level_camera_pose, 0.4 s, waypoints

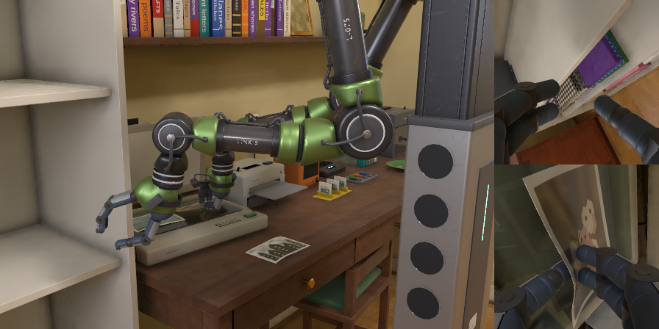R -115 474 1446, -34 74 58, -38 -67 63, 0, tips 0 -8 147, 12 8 148, -12 7 148. L -261 375 955, -77 64 0, 64 77 0, 31, tips 0 24 146, 12 -23 147, -12 -23 147. Camera 546, 0 24 97, 100 0 0
R471619612466574558462433563000t500500500i500500500m500500500 L435594489423564500564577500031t500500500i500500500m500500500

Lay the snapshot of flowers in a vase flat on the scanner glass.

R471620612469580551459440569000t500505498i500494498m500495498 Lt500501501
